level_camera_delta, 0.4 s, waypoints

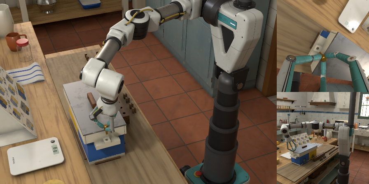R -142 997 1194, -13 93 35, -33 -38 86, 11, tips 0 -10 197, 12 6 199, -11 8 199. Base. Camera 1212, -1 57 82, 100 2 0

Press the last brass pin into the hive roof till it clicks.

R500515500499500500531t500525490i458479476m540480477 B500500500
